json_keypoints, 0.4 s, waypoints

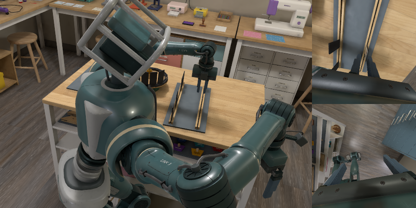R 343 -337 254, 0 0 -100, 0 -100 0, 110. L 493 297 134, 1 0 -100, 87 -50 0, 19. Base. Camera -115 -772 835, 28 78 -55, 95 -29 7
{"right": {"points": [342.9, -337.1, 373.5, 342.9, -272.1, 253.5, 342.9, -402.1, 253.5]}, "left": {"points": [492.0, 297.3, 253.8, 509.5, 287.7, 133.9, 475.7, 307.2, 133.7]}, "base": [0.0, 0.0, 0.000]}

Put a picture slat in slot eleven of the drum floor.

{"right": {"points": [342.5, -337.0, 373.2, 342.6, -272.0, 253.3, 342.6, -402.0, 253.2]}, "left": {"points": [498.2, 288.2, 245.3, 516.8, 278.3, 125.5, 482.8, 297.6, 125.0]}, "base": [-0.5, 0.3, 0.000]}
